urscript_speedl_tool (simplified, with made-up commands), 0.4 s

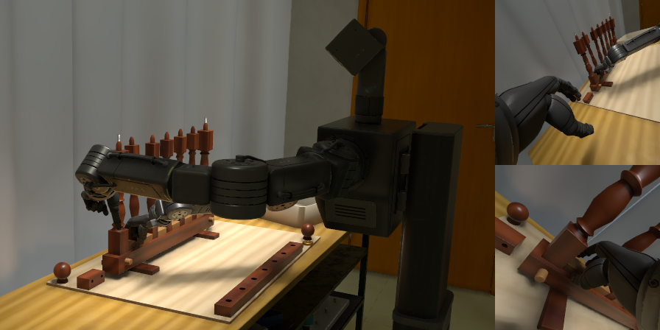R -288 575 1751, -20 96 17, -82 -26 52, 11, tips 12 37 102, 20 88 105, 5 34 54, -9 32 54, -18 33 50. L -267 383 1349, 17 92 36, 46 24 -85, 54, tips 13 -6 105, 20 -72 106, 5 -72 105, -8 -34 55, -18 -33 50. Base. Camera 658, 1 19 98, 100 -4 0

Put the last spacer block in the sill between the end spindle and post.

right: speedl(in_tool([-0.006, -0.024, -0.037, 0.00, 0.00, 0.00]), a=5)
right: rq_move(238)
right: set_thumb([0.002, 0.014, -0.003])
right: set_index([0.000, 0.002, -0.002])
right: set_middle([0.000, 0.000, 0.000])
right: set_ring([0.000, 0.000, 0.000])
right: set_little([0.000, 0.000, 0.000])
left: speedl(in_tool([0.000, 0.000, 0.000, 0.00, 0.00, 0.00]), a=5)
left: rq_move(83)
left: set_thumb([0.000, 0.000, 0.000])
left: set_index([0.000, 0.000, 0.000])
left: set_middle([0.000, 0.000, 0.000])
left: set_ring([0.000, 0.000, 0.000])
left: set_little([0.000, 0.000, 0.000])
set_base([0.000, 0.000, 0.000])
